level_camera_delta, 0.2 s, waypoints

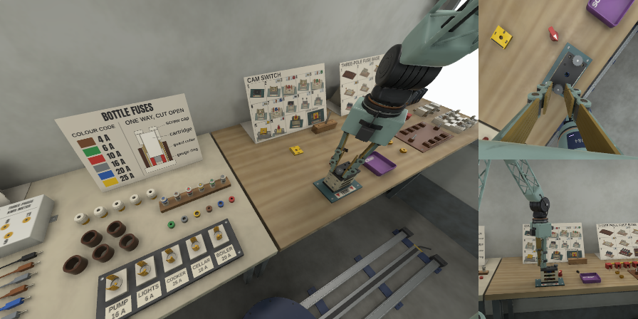R 369 476 411, 0 100 0, 77 0 -63, 32. Base. Camera 602, 0 72 69, 100 0 0

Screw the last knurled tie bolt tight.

R500501500500424500500 B500500500
